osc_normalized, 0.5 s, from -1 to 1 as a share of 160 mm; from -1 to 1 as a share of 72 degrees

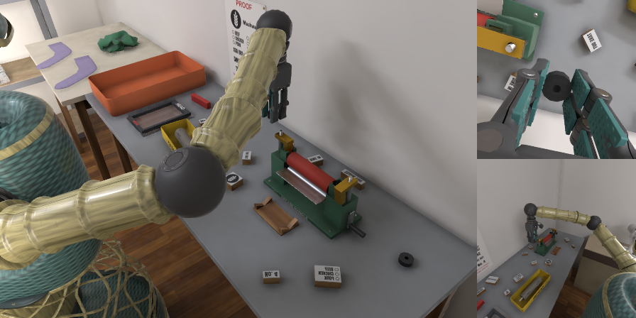R 699 220 189, -1 1 -100, -63 78 2, 29. Camera 692 -680 722, -9 79 -61, 100 6 -6

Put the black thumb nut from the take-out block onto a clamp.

[0.159, -0.298, 0.054, 0.005, -0.005, 0.196, 0.65]
